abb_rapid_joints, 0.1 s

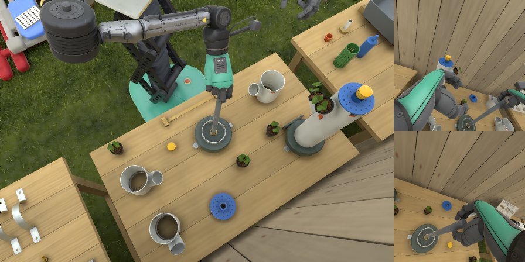R joints 118 53 -124 116 65 -87 115, 462 -267 439, -1 0 -100, 61 -80 -1, 24, tips 15 27 124, 23 66 126, 6 67 125, -10 41 60, -22 40 54. L joints 46 34 -34 94 85 -54 40, 542 25 534, -18 -86 -48, -98 21 0, 46, tips 15 -16 124, 23 -77 125, 6 -77 125, -10 -40 66, -22 -39 60. Torso joints 427. Base. Camera 571 -629 1138, -16 29 -95, 88 48 0
T_ROB_R: MoveAbsJ [117.8,53.4,-124.4,116.4,65.5,-87.4,115.4], vmax, fine, tool0;
T_ROB_R: g_MoveTo 23.9;
T_ROB_R: Set_thumb [15.0,27.4,124.1];
T_ROB_R: Set_index [23.5,66.0,125.6];
T_ROB_R: Set_middle [6.4,66.5,125.5];
T_ROB_R: Set_ring [-9.9,40.7,59.8];
T_ROB_R: Set_little [-21.7,39.8,53.8];
T_ROB_L: MoveAbsJ [46.3,34.2,-34.4,94.2,84.7,-53.9,40.4], vmax, fine, tool0;
T_ROB_L: g_MoveTo 45.5;
T_ROB_L: Set_thumb [14.8,-16.5,124.0];
T_ROB_L: Set_index [23.4,-77.0,125.2];
T_ROB_L: Set_middle [6.3,-77.0,125.0];
T_ROB_L: Set_ring [-9.9,-40.1,66.1];
T_ROB_L: Set_little [-21.5,-38.8,59.5];
Set_torso [426.5];
Set_base [0.0,0.0,0.0];

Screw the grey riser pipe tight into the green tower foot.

T_ROB_R: MoveAbsJ [118.7,65.0,-124.6,122.4,57.7,-72.9,88.8], vmax, fine, tool0;
T_ROB_R: g_MoveTo 24.1;
T_ROB_R: Set_thumb [15.2,27.0,124.1];
T_ROB_R: Set_index [23.7,66.4,125.6];
T_ROB_R: Set_middle [6.4,66.9,125.5];
T_ROB_R: Set_ring [-10.0,41.4,61.5];
T_ROB_R: Set_little [-21.3,38.5,57.1];
T_ROB_L: Set_thumb [14.8,-16.6,124.0];
T_ROB_L: Set_index [23.3,-77.6,124.9];
T_ROB_L: Set_middle [6.3,-77.9,125.0];
T_ROB_L: Set_ring [-9.9,-40.6,65.6];
T_ROB_L: Set_little [-21.3,-38.8,59.6];
Set_base [0.2,0.1,0.0];
